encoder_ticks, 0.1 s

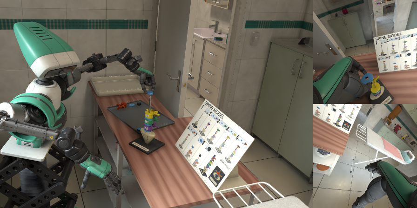R joints 54 133 -49 126 115 -39 2, 370 -456 227, 0 0 -100, 100 0 0, 96, tips 15 -12 123, 21 106 124, 4 106 125, -13 107 122, -28 104 102. L joints 108 61 -71 118 67 -94 96, 529 206 325, 21 -29 -93, -80 -60 0, 15, tips 16 -26 125, 15 -69 126, 7 -44 67, -10 -41 60, -22 -40 54. Torso joints 209. Base. Camera 495 -1347 958, 5 91 -41, 100 -2 7
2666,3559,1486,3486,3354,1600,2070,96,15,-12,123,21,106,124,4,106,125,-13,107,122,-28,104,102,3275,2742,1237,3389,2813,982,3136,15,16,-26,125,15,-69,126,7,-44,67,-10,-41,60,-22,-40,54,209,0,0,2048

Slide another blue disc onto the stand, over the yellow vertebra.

2666,3559,1486,3486,3354,1600,2070,96,15,-12,123,21,106,124,4,106,125,-13,107,122,-28,104,102,3276,2727,1234,3381,2807,976,3146,1,16,-32,124,15,-63,125,7,-44,67,-11,-41,60,-21,-40,54,209,0,0,2048
